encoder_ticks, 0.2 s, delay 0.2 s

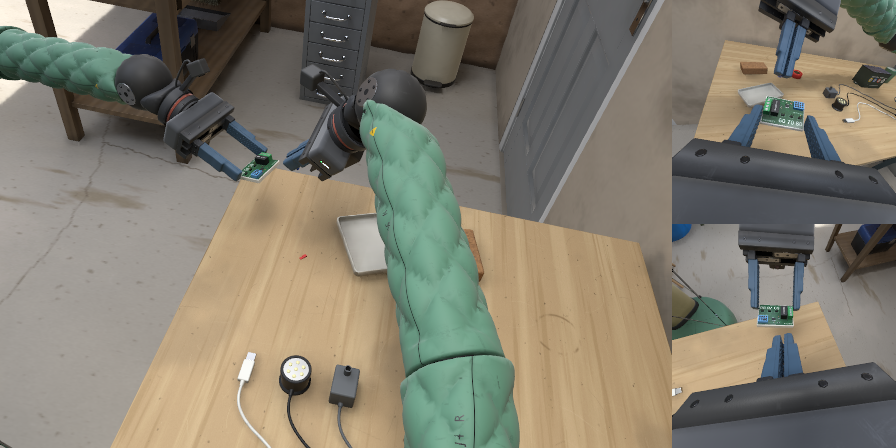R joints 92 29 -81 96 -56 73 -71, 728 89 163, -30 58 -75, 73 65 20, 3. L joints 57 66 -55 131 -99 30 2, 676 150 131, 49 -82 -31, -86 -51 1, 59. Torso joints 469. Camera 413 -470 686, 42 57 -71, 86 -50 11
3096,2381,1124,3146,1415,2877,1245,3,2697,2798,1428,3536,925,2387,2069,59,469

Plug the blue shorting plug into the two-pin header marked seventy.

3094,2390,1126,3168,1476,2819,1396,0,2700,2816,1426,3515,1068,2357,1921,49,468
